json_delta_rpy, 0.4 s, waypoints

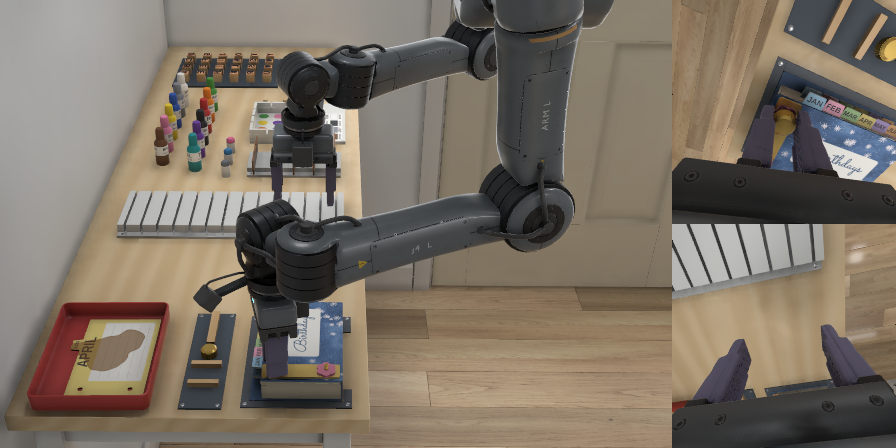R 296 -85 123, 0 0 -100, -100 0 0, 75. L 322 257 63, 0 0 -100, 23 -97 0, 23. Base. Camera 232 1183 872, 1 -84 -54, -100 -1 1

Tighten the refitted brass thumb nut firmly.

{"right": {"position": {"x": 0.3, "y": -0.1, "z": 0.1}}, "left": {"position": {"x": 0.0, "y": 0.9, "z": -0.1}, "rotation": {"roll": 0.0, "pitch": 0.1, "yaw": -26.1}, "grip": 0.00}, "base": {"forward": 0.0, "left": -0.1, "turn_left": 0.0}}
